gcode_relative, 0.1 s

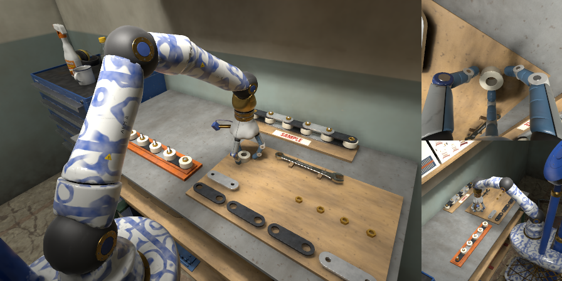R 570 -7 27, 1 -1 -100, 100 0 1, 53, tips 0 -34 147, 30 17 146, -30 17 146. Base. Camera 29 -342 542, 61 54 -58, 63 -78 -7

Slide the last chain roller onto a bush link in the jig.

G91 G1 X0.0 Y0.0 Z0.0 A0.0 B0.0 C0.0 S45.1
M100 (thumb) 0.0 2.0 0.0
M100 (index) -2.0 -1.0 0.0
M100 (middle) 2.0 -1.0 0.0
